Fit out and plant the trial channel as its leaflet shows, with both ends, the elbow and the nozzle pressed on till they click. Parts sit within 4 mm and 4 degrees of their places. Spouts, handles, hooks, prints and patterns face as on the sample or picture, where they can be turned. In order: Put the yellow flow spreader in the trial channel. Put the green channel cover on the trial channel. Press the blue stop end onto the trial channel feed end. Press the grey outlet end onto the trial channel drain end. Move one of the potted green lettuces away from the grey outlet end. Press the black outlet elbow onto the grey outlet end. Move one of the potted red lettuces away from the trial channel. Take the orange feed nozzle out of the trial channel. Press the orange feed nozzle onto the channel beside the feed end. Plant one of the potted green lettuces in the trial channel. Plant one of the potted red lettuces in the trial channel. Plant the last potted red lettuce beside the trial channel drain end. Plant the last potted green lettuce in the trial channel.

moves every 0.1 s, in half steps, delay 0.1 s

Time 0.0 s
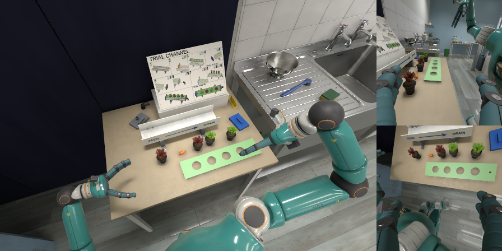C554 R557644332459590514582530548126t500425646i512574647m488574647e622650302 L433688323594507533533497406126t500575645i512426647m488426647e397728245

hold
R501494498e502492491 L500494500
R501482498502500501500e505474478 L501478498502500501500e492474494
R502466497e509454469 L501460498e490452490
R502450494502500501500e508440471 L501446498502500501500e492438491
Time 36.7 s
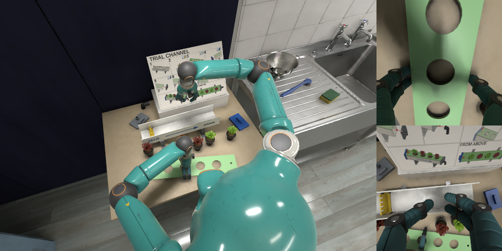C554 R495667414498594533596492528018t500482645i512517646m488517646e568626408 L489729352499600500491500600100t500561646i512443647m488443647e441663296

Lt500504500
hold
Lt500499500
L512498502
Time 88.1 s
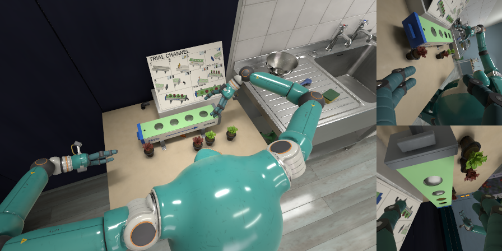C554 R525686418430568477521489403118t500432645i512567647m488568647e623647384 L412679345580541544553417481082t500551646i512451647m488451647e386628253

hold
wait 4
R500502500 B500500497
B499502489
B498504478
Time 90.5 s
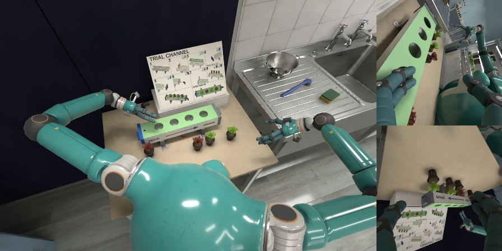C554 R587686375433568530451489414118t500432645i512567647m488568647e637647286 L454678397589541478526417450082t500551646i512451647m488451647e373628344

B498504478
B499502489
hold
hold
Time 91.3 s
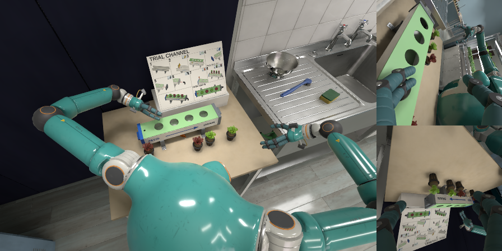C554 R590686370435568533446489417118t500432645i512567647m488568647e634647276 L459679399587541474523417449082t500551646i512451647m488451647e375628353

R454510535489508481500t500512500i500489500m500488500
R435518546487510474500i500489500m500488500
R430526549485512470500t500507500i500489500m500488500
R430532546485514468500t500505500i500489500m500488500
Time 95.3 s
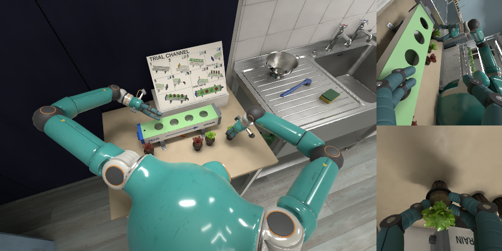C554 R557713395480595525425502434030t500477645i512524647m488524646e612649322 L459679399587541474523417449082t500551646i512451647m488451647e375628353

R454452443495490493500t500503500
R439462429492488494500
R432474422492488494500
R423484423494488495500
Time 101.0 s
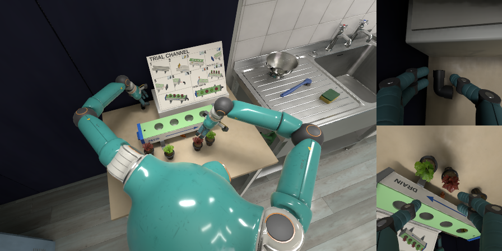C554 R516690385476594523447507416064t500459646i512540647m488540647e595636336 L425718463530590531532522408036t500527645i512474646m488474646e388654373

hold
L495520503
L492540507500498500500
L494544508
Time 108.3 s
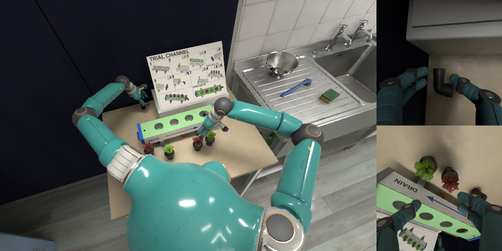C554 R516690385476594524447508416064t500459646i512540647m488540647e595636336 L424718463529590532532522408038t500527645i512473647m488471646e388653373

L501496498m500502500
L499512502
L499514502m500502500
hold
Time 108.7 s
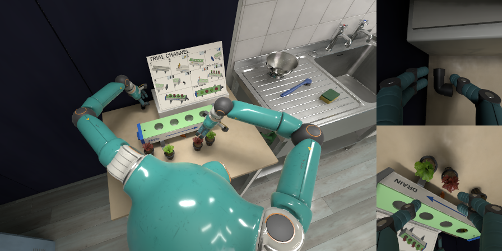C554 R516690385476594524447508416064t500459646i512540647m488540647e595636336 L424717463529590532532522408037t500527645i512473647m488472646e387653373

hold
L499522504500498500500
L498542509
L497544510
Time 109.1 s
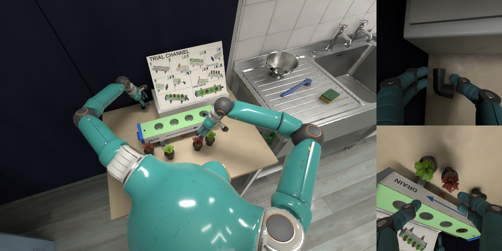C554 R516690384476594524447508416064t500459646i512540647m488540647e595636336 L424721463529590532532522408036t500527645i512473647m488474646e388655373

L494534511500500500500
L494522508
Lm500495500
hold
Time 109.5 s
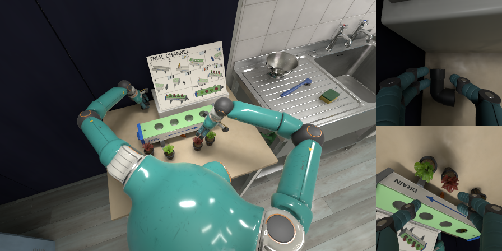C554 R516690384476594524447508416064t500459646i512540647m488540647e595636336 L424726464528590533533523408035t500527645i512473647m488477646e390659374

Lm500494501
Lm500493501
L497500507m500492501
L496486505
L497468500t500501500m500492500
L501454498
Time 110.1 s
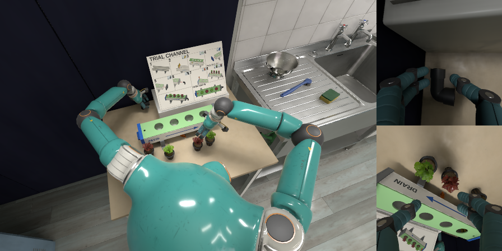C554 R516690385476594523447507416064t500459646i512540647m488540647e595636336 L424725464528590532533523408036t500527645i512473647m488475647e389658374

L501456496
L500474497
hold
Lm500499500
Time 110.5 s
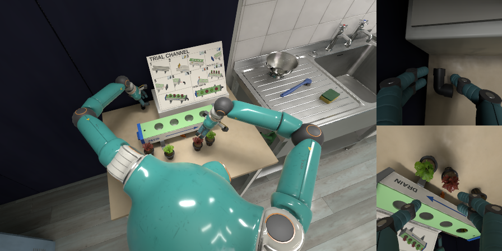C554 R516690385476594524447508416064t500459646i512540647m488540647e595636336 L424718463528590532533522408039t500528645i512473647m488469647e387653373

Lm500500499
L500498500m500501499
L501488498m500502500
L501482498500502500500
L501496498m500502500
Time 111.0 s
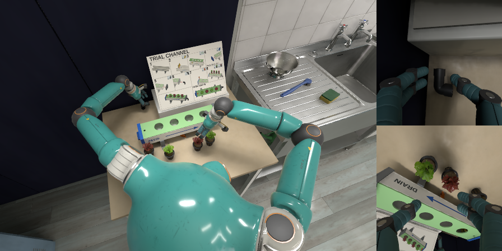C554 R516690385476594524447508416064t500459646i512540647m488540647e595636336 L425716463529590532533522408039t500528645i512473647m488471646e387653373

L499514502m500502500
L499516502m500502500
hold
hold
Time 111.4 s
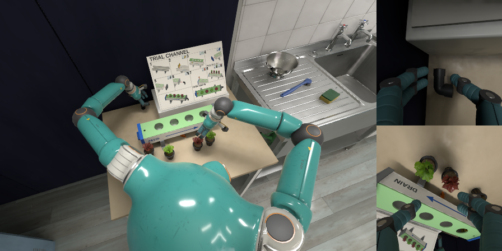C554 R516690385476594523447507416064t500459646i512540647m488540647e595636336 L425718463529590532532522408038t500528645i512473647m488473646e388653373

L499520504
L497540507
L497542510
L495534509
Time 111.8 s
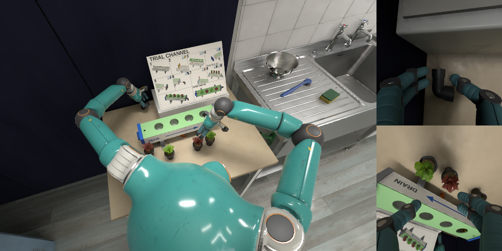C554 R516690384476594524447508416064t500459646i512540647m488540647e595636336 L424723464529590532532522408036t500528645i512473647m488475646e389656374

L495522509
Lm500496500
Lm500495500
Lm500494501
L495500506t500500501m500493501
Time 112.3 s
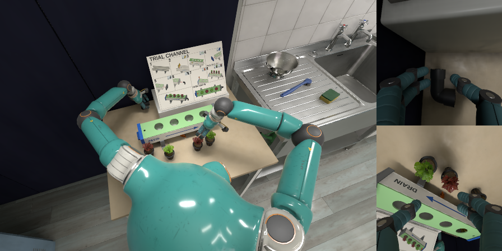C554 R516690384476594524447508416064t500459646i512540647m488540647e595636336 L424726464528590533532523408035t500528645i512473647m488477646e390659374

L498486503m500492501
L498468499m500492500
L500454497m500492500
L500458497
L501474498
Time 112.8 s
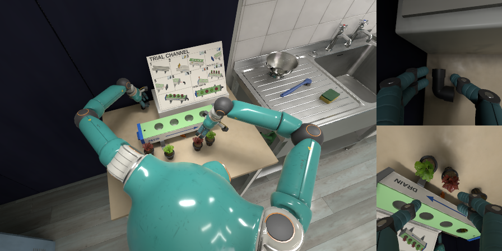C554 R515690385476594524447508416064t500459646i512540647m488540647e595636336 L424721463529590532532523408038t500528646i512473647m488473647e388655373

hold
Lm500499500
Lm500501500
L500502500t500498500i500502500m500503500
L500514497507500503500t500495499i500504499m500502499
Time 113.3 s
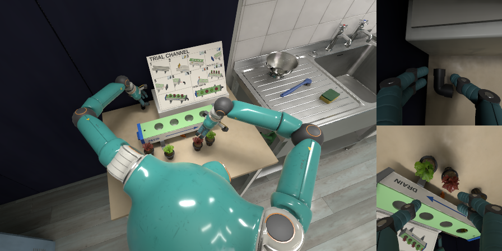C554 R516690385476594524447508416064t500459646i512540647m488540647e595636336 L425718463529590532532523408039t500528646i512473647m488470647e388653373

L500526497518500507500t500488496i500509497m500508498
L500532500518502507500t500500499i500500499m500504500
L498530506515502504500t500503501i500498501
L498526506
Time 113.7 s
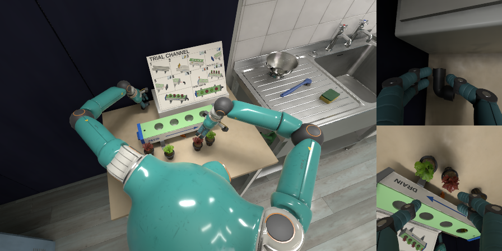C554 R515690385476594524447508416064t500459646i512540647m488540647e595636336 L424722463526588540531532410026t500520644i512479645m488476646e385654371

L498518506
L499510504502500501500t500501500
hold
Lt500502500
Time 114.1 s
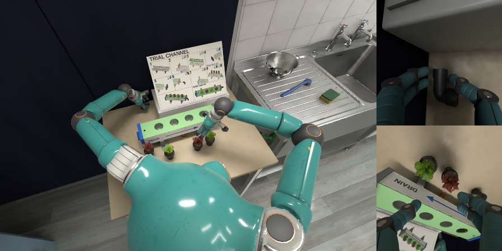C554 R516690385476594524447508416064t500459646i512540647m488540647e595636336 L424726465525586544530536412032t500524645i512475647m488475647e386656371

hold
L498504499t500498501i500505500m500504500
Lt500490501i500513500m500512500
Lt500490501i500513500m500512500
L499502502t500500499i500502499m500501499
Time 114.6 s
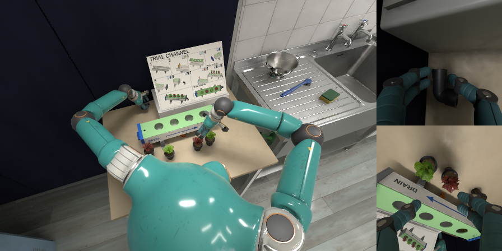C554 R516690385476594523447507416064t500459646i512540647m488540647e595636336 L424726464525586544530536412024t500521645i512480647m488479647e386656371

Lt500495497i500505497m500503498
Lt500488494i500509495m500508496
Lt500485494i500512495m500510496
hold
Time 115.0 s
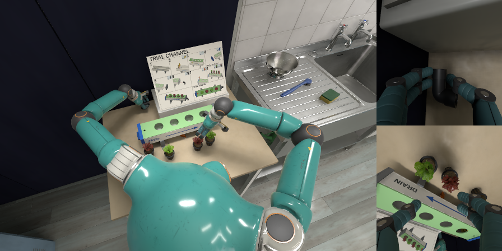C554 R516690385476594523447507416064t500459646i512540647m488540647e595636336 L424726465525586544530536412021t500520645i512482647m488482646e386656371

L498496499t500485495i500512496m500511497
L500480497
L500462497500498500500m500511496
L502464488499486502500
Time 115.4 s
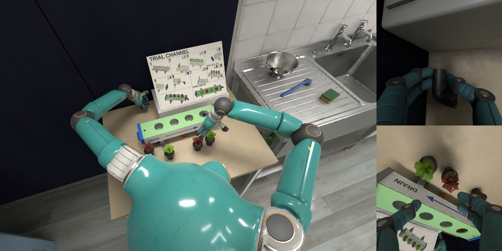C554 R515690385476594523447508416064t500459646i512540647m488540647e595636336 L424724464525586544530536412020t500519645i512482646m488482646e385655370

L502474478500474503500
L500488472499468504500
L499498469499466504500t500487495i500511496m500509497
R500500500 L499502469500466503500t500490496i500509497m500507497
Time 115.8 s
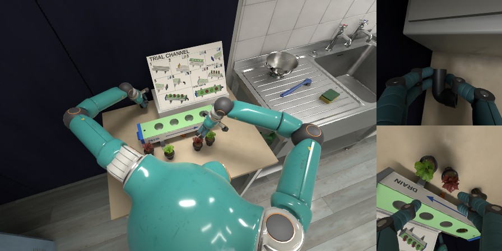C554 R516690385476594524447508416064t500459646i512540647m488540647e595636336 L424719460516587547543537417020t500519645i512482646m488482646e383647368

L501504470500464503500
L499506469500464503500
L499506469500464500500m500507498
L498504470500464500500
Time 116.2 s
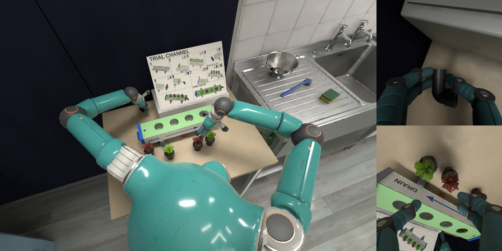C554 R516690385476594523447507416064t500459646i512540647m488540647e595636336 L424719454501587549562538431020t500519645i512482646m488482646e382645367

L498504473500464500500
L497504472500464500500
L495504471500464500500
L494502472501464498500
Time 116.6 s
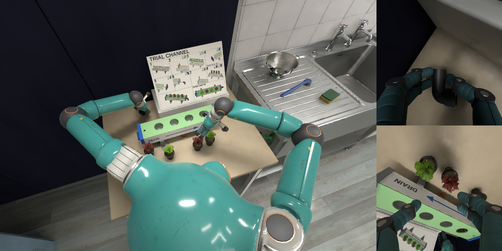C554 R516690385476594523447508416064t500459646i512540647m488540647e595636336 L423720447488587548578538450020t500519645i512482646m488482646e382646367

L494502472501464498500
L494498472501464498500
L496494473501464498500
L496490476502466497500
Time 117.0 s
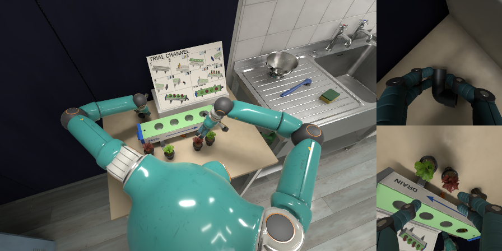C554 R516690385476594524447508416064t500459646i512540647m488540647e595636336 L421721441477586545589537473020t500519645i512482646m488482646e382647367

L496490479502470497500
L495498483501476498500
L497508485501482498500
hold
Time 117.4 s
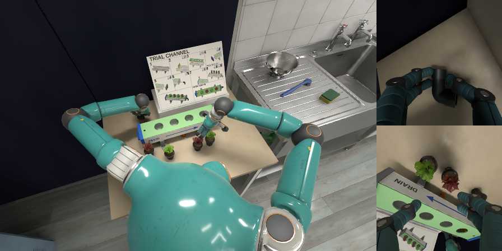C554 R516690385476594524447508416064t500459646i512540647m488540647e595636336 L420719436469586540593536495020t500519645i512482646m488482646e382648368

L500504497
hold
hold
L500510500504500495500
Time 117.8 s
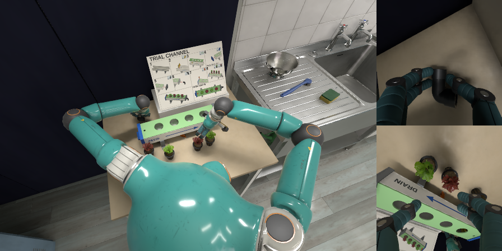C554 R516690385476594524447508416064t500459646i512540647m488540647e595636336 L420720435468586539594535499020t500519645i512482646m488482646e382649368

L500520500506498492500
L500524500
L502522501501500498500
L500516500
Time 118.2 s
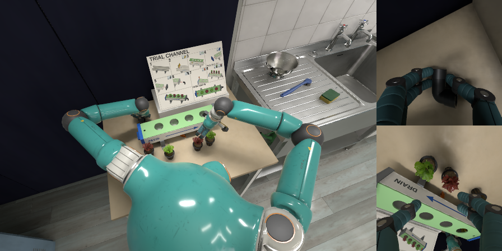C554 R516690385476594524447508416064t500459646i512540647m488540647e595636336 L420724435471586541595532501020t500519645i512482646m488482646e382650367

L500508500
hold
L500500500
hold
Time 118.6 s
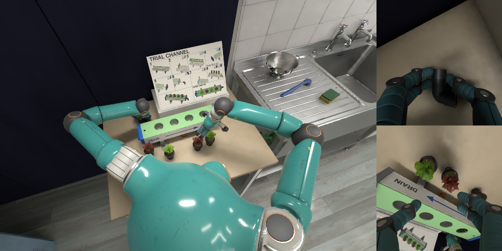C554 R516690385476594524447508416064t500459646i512540647m488540647e595636336 L420726435471586541595532500020t500519645i512482646m488482646e382652367

hold
R517504495499502502500 Lt500495498i500504499m500504499
R536508490498506503500 L500498500t500501500i500501500m500501500
R557512484498510503500 Lt500501500i500499500m500498500
R572516481498514503500 Lt500502500i500497500m500497500
R582518478496518502500 Lt500503500i500496500m500496500
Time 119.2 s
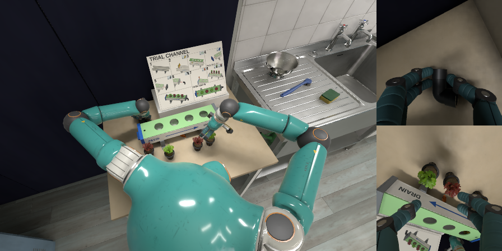C554 R523691383475594523443506418064t500459646i512540647m488540647e602637332 L420726435471586541595532500023t500521645i512481647m488481646e382652367

R584518478496522502500 L500496500t500506500i500493500m500494500
R584518478497524500500 L500480500
R579518478496522499500e547498448 L500462500m500496500
R565516483496518499500e534494458 L500454500498490499500t500502500
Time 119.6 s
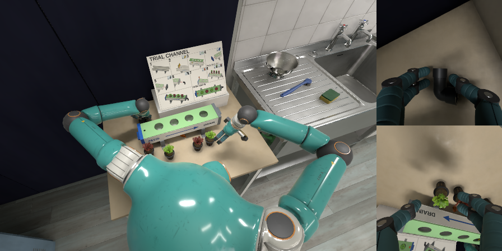C554 R541695378478594525431503428064t500459646i512540647m488540647e615639320 L420724435471586541595532500034t500526645i512475647m488475646e382650367

R546512488498512499500 L502458501497480498500
R525506494498506499500 L502472504494472498500
L503488502493468497500
L504500501492466494500
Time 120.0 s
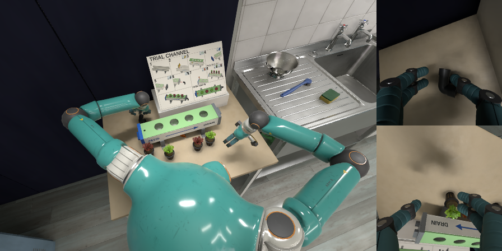C554 R551698375480595525424502435064t500459646i512540647m488540647e620639312 L420715435467588535595530512037t500528645i512473647m488473646e383648368

L506506499493466492500
L507510498493466489500
L505508497496466486500
L504506495495468483500
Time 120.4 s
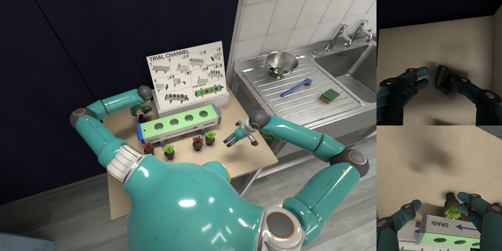C554 R551698375481595525424502435064t500459646i512540647m488540647e620639313 L421716435466591522590526534038t500528645i512473647m488473646e387653372

L505504491495470481500
L502500488497472478500
L497494490499474476500
L496492492497474475500
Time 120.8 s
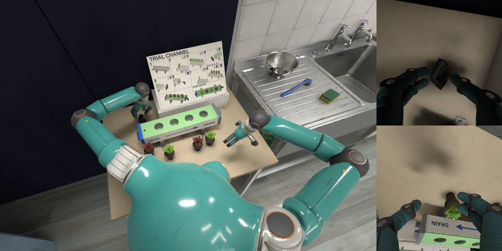C554 R551698375481595525424502435064t500459646i512540647m488540647e620639313 L423717433476596512583514554038t500528645i512473647m488473646e386654371

L496492492498474473500
L495494493498476473500
L495496493498476473500e480496474
L497500495497476475500e483500476
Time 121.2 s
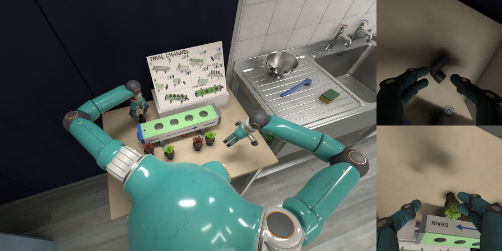C554 R551698375481595525424502435064t500459646i512540647m488540647e620639313 L422716431494599508573499569038t500528645i512473647m488473646e381651366

L497506495499478476500
L496510499499482482500
L498514499498488486500
L500512500
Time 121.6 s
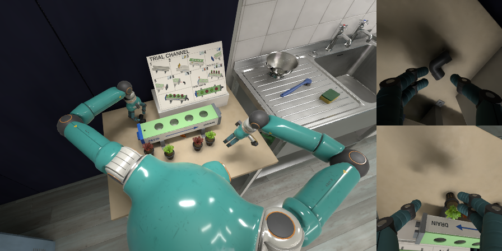C554 R551698375481595525424502435064t500459646i512540647m488540647e620639313 L422717430510599508560488579038t500528645i512473647m488473646e378651361

hold
hold
hold
L497520498500496500500
L494540498
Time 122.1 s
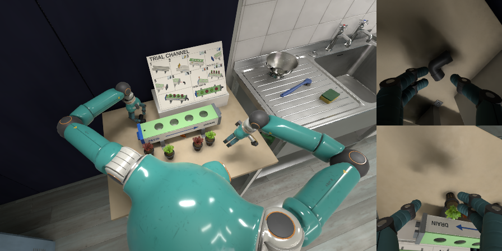C554 R551698375481595525424502435064t500459646i512540647m488540647e620639313 L422718430513599507557486581038t500528645i512473647m488473646e378652361

L495544496
L500534500500498500500
L500520500
hold
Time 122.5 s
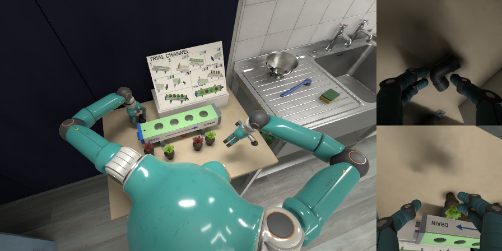C554 R551698375481595525424502435064t500459646i512540647m488540647e620639313 L421726430513599507555487582038t500528645i512473647m488473646e378656360

hold
L498500499497502498500t500497500i500503500m500503500
L499500502495502493500t500496499i500504499
L499498502t500498500i500502500
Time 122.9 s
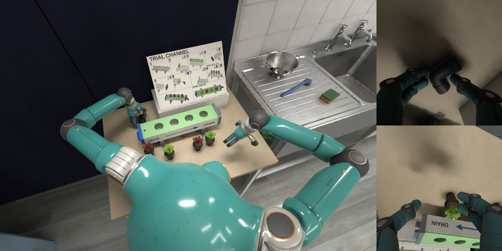C554 R551698375481595525424502435064t500459646i512540647m488540647e620639313 L421727430513599507556487582037t500528645i512474647m488474646e378657361

L500498500t500495499i500504499m500504499
Lt500490497i500509498m500508498
Lt500485496i500512497m500511497
Lt500486495i500513496m500511497
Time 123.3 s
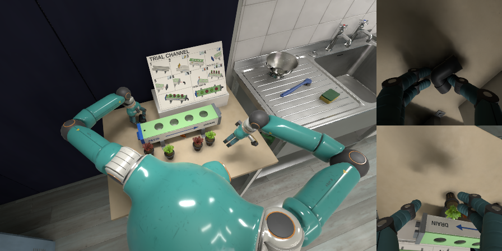C554 R551698375481595525424502435064t500459646i512540647m488540647e620639313 L421727430516599505556487582026t500522644i512478646m488479646e378657361

Lt500475488i500522491m500519493
L500498500t500465479i500531485m500527487
L500482500t500465479i500531485
L500462497498500499500t500465479i500533485m500528487
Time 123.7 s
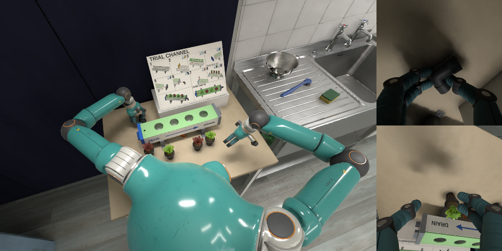C554 R551698375481595525424502435064t500459646i512540647m488540647e620639313 L421727430516599505556487582020t500519643i512480646m488482645e378657361

L500448490496498489500i500533484
L501440480493494479500e482476475
L501436473491494473500
L502438468491494470500
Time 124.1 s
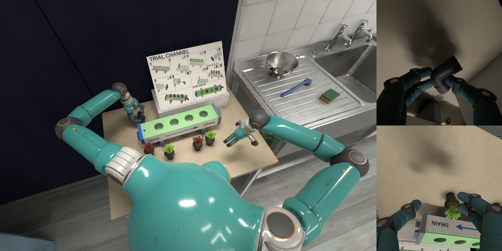C554 R551698375481595525424502435064t500459646i512540647m488540647e620639313 L421716428523597503553484584020t500518643i512480646m488482645e376652358

L503438467491492467500
L504438463489492468500
L504438463489492468500
L510436462489492468500
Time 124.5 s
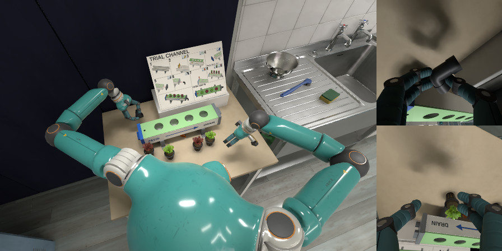C554 R551698375481595525424502435064t500459646i512540647m488540647e620639312 L423703420545589499544479587020t500518643i512480646m488482645e371650350

L520438465489492468500
L533442468488492470500
L547450476488492470500
L554460484487492472500
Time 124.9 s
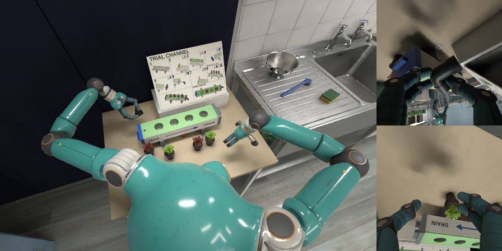C554 R551698375481595525424502435064t500459646i512540647m488540647e620639312 L428689412565576496533477591020t500518643i512480646m488482645e369655343

L552470490490494477500
L542482495494494482500
L524490499
hold
